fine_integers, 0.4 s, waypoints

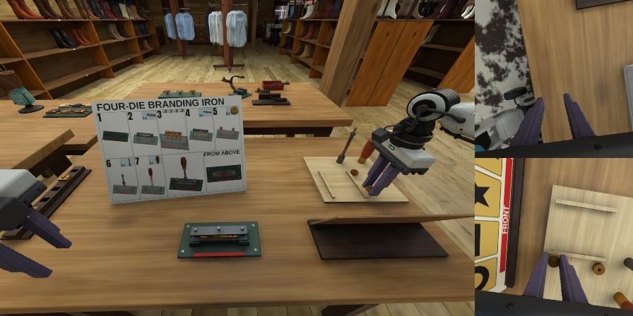R 435 -467 45, 0 0 -100, 99 -14 0, 21. L 340 310 98, 0 0 -100, 99 -13 0, 38. Base. Head -9 39. Camera 155 -13 443, 77 -12 -63, -15 -99 0
43484,-46709,4521,23726,20557,-8,2129,34010,30970,9766,23635,20662,45,3809,0,0,0,-1553,6803

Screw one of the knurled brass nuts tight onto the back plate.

42460,-36178,7183,17795,25826,-18,1129,34017,30980,9754,23635,20660,42,3809,9,-9,-1,-1547,6803
